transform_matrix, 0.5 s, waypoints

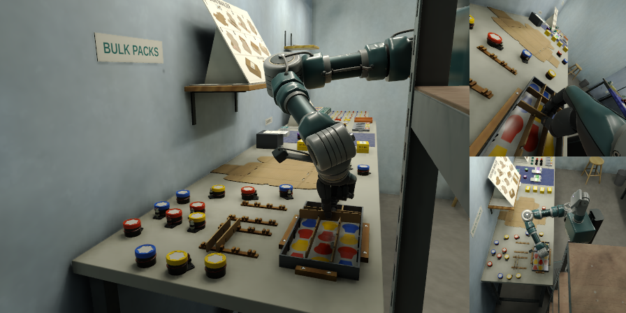R 301 -25 50, -4 -11 -99, -27 -95 12, 0, tips 15 41 123, 24 52 125, 6 53 124, -10 43 56, -22 42 51. Base. Camera 427 739 367, 11 -97 -23, -99 -11 -3
matrix: 0.961 -0.274 -0.043 0.301 -0.277 -0.954 -0.115 -0.025 -0.009 0.122 -0.992 0.050; gripper: 0.000; thumb: 0.015 0.041 0.123; index: 0.024 0.052 0.125; middle: 0.006 0.053 0.124; ring: -0.010 0.043 0.056; little: -0.022 0.042 0.051
base: 0.000 0.000 0.000

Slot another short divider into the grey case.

matrix: 0.961 -0.273 -0.052 0.303 -0.277 -0.954 -0.111 -0.025 -0.019 0.121 -0.992 0.044; thumb: 0.019 0.075 0.104; index: 0.018 0.032 0.114; middle: 0.005 0.035 0.113; little: -0.021 0.041 0.052
